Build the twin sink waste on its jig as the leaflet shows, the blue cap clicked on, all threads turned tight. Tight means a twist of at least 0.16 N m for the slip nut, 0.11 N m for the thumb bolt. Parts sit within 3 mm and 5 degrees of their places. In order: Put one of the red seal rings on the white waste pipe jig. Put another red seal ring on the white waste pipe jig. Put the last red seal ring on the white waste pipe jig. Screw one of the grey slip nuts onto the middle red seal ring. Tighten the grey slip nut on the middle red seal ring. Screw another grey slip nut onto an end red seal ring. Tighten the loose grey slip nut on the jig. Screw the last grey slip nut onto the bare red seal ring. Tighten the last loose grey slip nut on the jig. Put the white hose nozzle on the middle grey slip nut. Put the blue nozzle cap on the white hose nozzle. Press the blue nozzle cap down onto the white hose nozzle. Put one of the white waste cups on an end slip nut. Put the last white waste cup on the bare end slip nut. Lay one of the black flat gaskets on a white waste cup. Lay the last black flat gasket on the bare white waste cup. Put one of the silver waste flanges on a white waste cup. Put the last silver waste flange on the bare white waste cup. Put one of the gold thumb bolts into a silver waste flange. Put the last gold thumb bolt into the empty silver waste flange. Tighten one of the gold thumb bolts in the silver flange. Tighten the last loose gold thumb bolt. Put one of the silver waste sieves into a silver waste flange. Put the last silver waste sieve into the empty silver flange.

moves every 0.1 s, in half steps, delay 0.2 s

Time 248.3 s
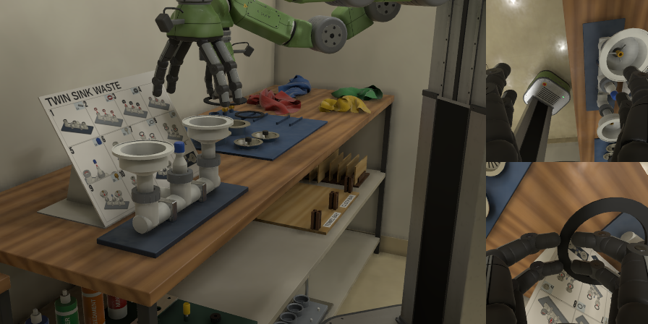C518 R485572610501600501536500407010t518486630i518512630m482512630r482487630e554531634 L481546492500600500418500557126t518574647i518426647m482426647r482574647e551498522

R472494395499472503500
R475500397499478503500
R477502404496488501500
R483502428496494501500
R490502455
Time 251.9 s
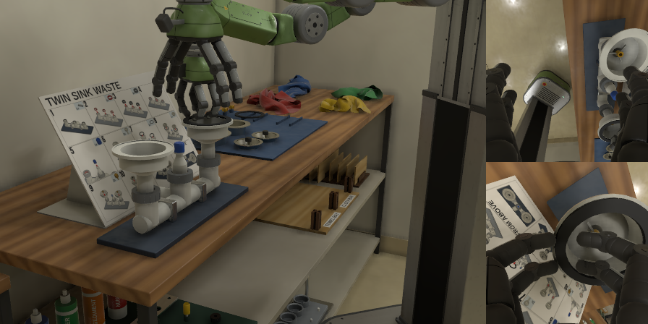C518 R475577575500600501556501417021t518481630i518518630m482518631r482482630e540525615 L481546491500600500418500557126t518574647i518426647m482426647r482574647e551498522

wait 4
R505482509497500499500
R507470521t500499500i500501500m500502500r500499500
R511468553499504498500
R515472586500506500500i500502500
R519486605500508500500r500499500
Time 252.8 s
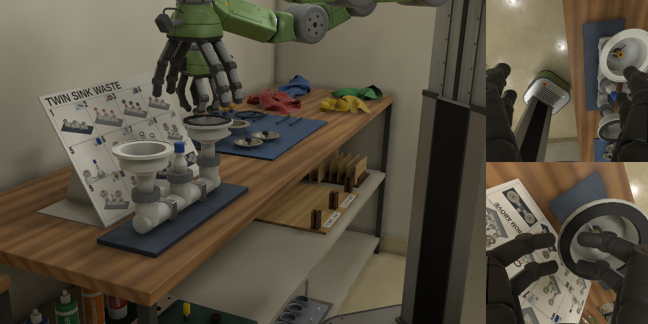C518 R476572580500600500555500417022t518481630i518519630m482519631r482481630e542525619 L481546491500600500418500557126t518574647i518426647m482426647r482574647e551498522

R523500610500512500500
R522514613501512497500
R521520611501512497500e533514550 Le496500499
R521524609502512499500e534514548 Le496502499
R520526607502512499500
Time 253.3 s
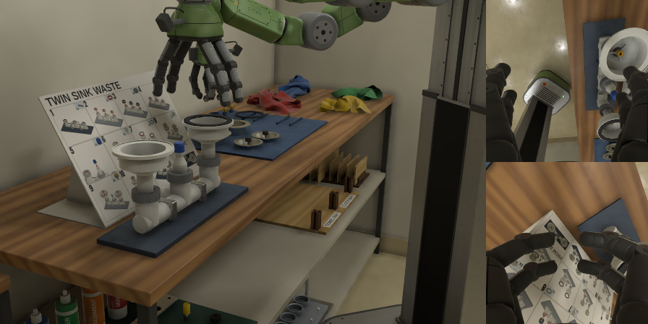C518 R481573609500600499547499412024t518480630i518520630m482520631r482480630e552531634 L481546492500600500418500557126t518574647i518426647m482426647r482574647e551498522

R523528608502512499500
R520526607502512499500
R520526607502512499500
R520526607500512500500
R522528606500512500500
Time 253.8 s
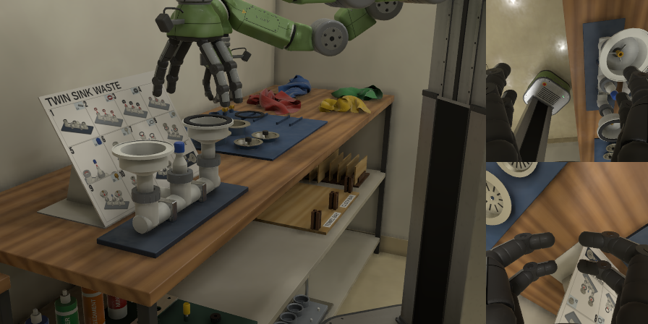C518 R487580638500600500537500407024t518480630i518520630m482520631r482480630e561536645 L481546492500600500418500557126t518574647i518426647m482426647r482574647e550499522

R521528605502512499500
R519526605503512501500
R520524607503512501500
R522526606502514499500
R521526605502512499500
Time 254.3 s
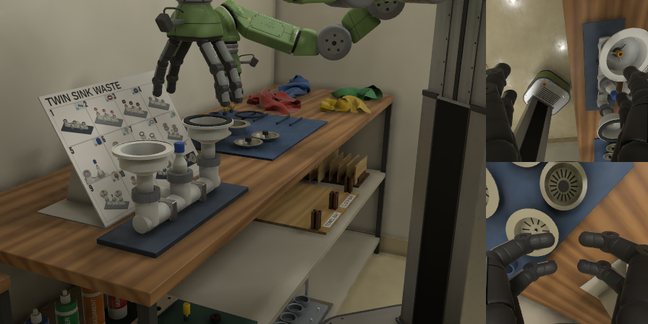C518 R491587664500600499527499404024t518480630i518520630m482520631r482480630e566539651 L481546492500600500418500557126t518574647i518426647m482426647r482574647e550499522

R521526605502512499500
R520524607503512501500
R520526607503512501500
R519524605502512499500
R521524605502512499500
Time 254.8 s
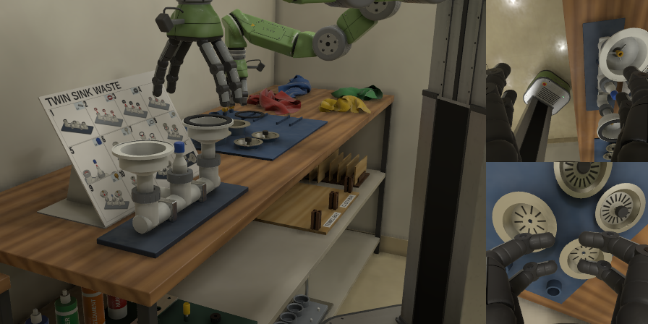C518 R497595695500600499514499401024t518480630i518520630m482520631r482480630e566541660 L481546492500600500418500557126t518574647i518426647m482426647r482574647e550499522

R521524605503512501500
R519524605503512501500
R519524605502512499500
R519524605502512499500
R519524605503512501500
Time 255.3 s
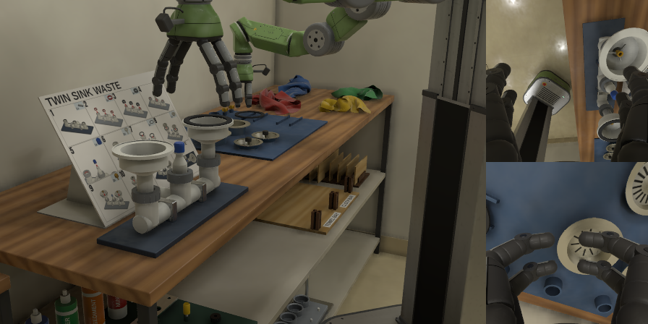C518 R503603724501600499503499400024t518480630i518520630m482520631r482480630e560538673 L481546492500600500418500557126t518574647i518426647m482426647r482574647e550499522

R521524603503508501500
R518522595503504501500
R513514573
R508506546
R504502520
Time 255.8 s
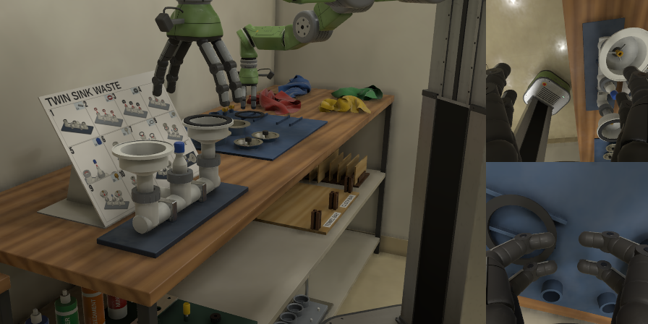C518 R508609750500600499497499400024t518480630i518520630m482520631r482480630e555530691 L481545492500600500418500557126t518574647i518426647m482426647r482574647e550499522

hold
hold
hold
hold
hold
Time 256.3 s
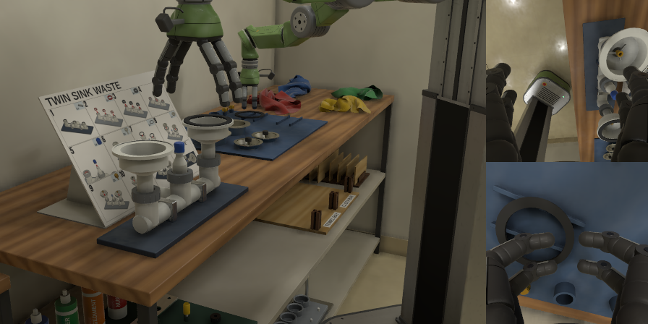C518 R508610753500600500497500400024t518480630i518520630m482520631r482480630e554528693 L481546492500600500417500557126t518574647i518426647m482426647r482574647e550499522

hold
R503498497
hold
hold
hold
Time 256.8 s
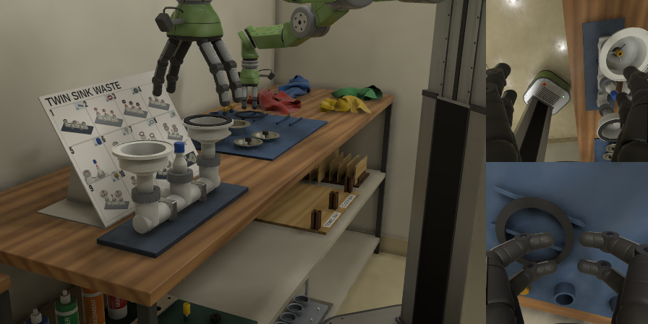C518 R508610753500600500497500400024t518480630i518520630m482520631r482480630e554528693 L481546492500600500418500557126t518574647i518426647m482426647r482574647e550499522

R501506497
R501516497
R501528497
R502534499t500503500i500498500m500497499r500502500
R502530499t500505500i500495500m500495499r500505500
R502520499m500495500
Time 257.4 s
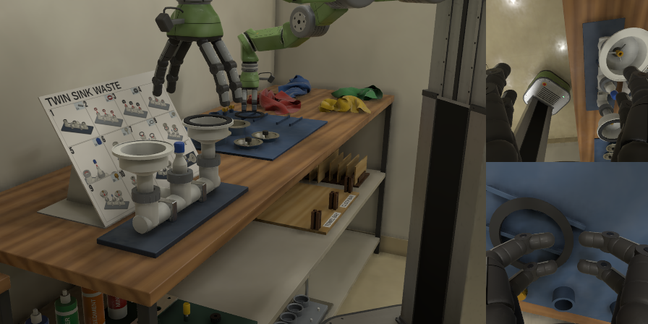C518 R508614752500600500497500400024t518480630i518520630m482520631r482480630e553528694 L481546492500600500418500557126t518574647i518426647m482426647r482574647e550499522

R504508499t500503500i500495500m500495500r500505500
R504500499t500502500i500495500m500496500r500505500
R503498497t500502500i500495500m500495500r500505500
Rt500503500i500495500m500500501r500499500
Rt500499500i500498500r500499500
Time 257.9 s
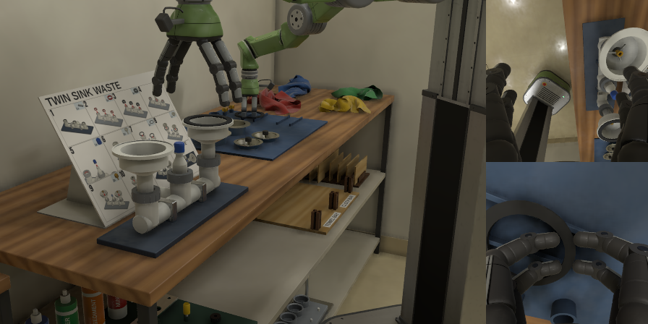C518 R508619753500600500497500400012t518486630i518513630m482513631r482486631e552526696 L481546492500600500418500557126t518574647i518426647m482426647r482574647e550499522

Rt500501499i500497498m500496498r500504498
Rt500502498i500495497m500494497r500508497
Rt500503498i500496497
R503496497r500507497
R501484491
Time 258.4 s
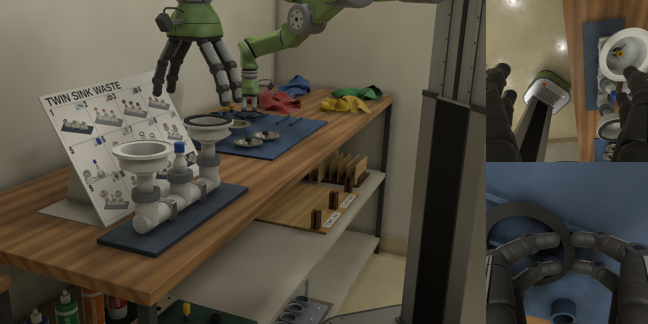C518 R508619753500600500497500400010t518486630i518512631m482513631r482486631e552526696 L481546492500600500418500557126t518574647i518426647m482426647r482574647e550499522

R500472481
R493464447500498500500
R489462413498496501500
R488462397498492501500
R486460393500490500500
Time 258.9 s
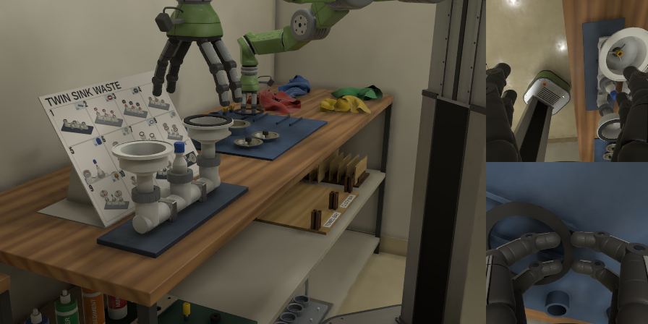C518 R506613745500600500498500400010t518486630i518512630m482513631r482486631e557534685 L481545492500600500418500557126t518574647i518426647m482426647r482574647e550499522

R484462394499488498500
R484462394497488499500
R483462394498490501500
R484462394498490501500
R484462394497488499500
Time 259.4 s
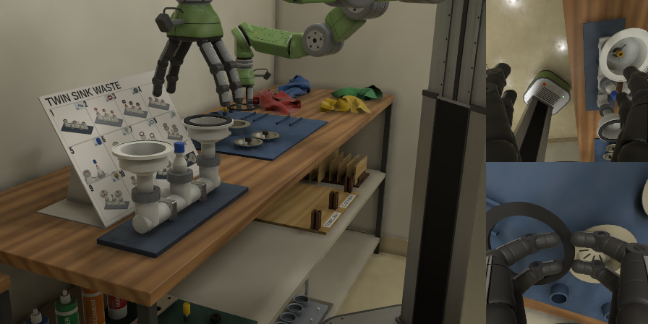C518 R502603716500600501507501400010t518486630i518512630m482513631r482486631e564541667 L481546492500600500418500557126t518574647i518426647m482426647r482574647e550499522

R484462394497488499500
R484462392498488501500
R484462394500488500500
R483462394500488500500
R483462394497490499500
